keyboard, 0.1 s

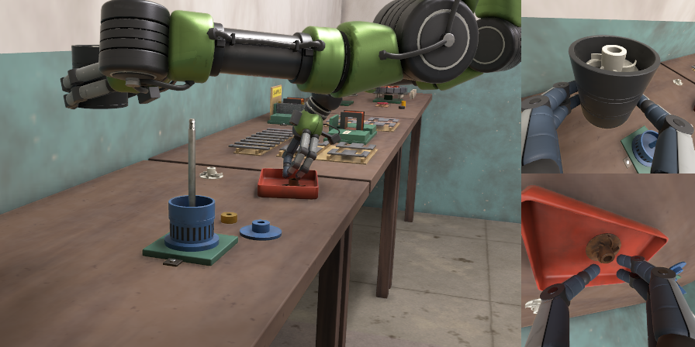R 78 313 1388, -33 86 -40, 41 -25 -88, 23, tips 0 -20 145, 12 20 147, -12 19 147. L -221 93 885, -63 34 70, 75 0 67, 69, tips 0 43 145, 12 -43 146, -12 -43 146. Base. Camera 357, 1 23 97, 100 -2 0

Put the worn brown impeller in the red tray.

R> a3 r11 w2 e1 z4 thumb 0 -1 1 index 0 1 0 middle 0 1 0 L> x15
